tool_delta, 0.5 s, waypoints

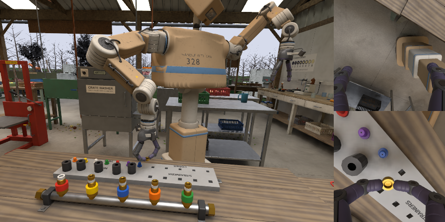R -69 371 654, 0 100 0, 76 0 65, 15, tips 0 -18 130, 0 13 130. L 603 14 904, 0 100 0, -90 0 -44, 126, tips 0 75 146, 0 -74 147. Base. Camera 1275, 1 23 97, 100 -4 0

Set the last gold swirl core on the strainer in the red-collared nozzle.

R515320448500500500486t500516489i500473480 L500501500 B500500500
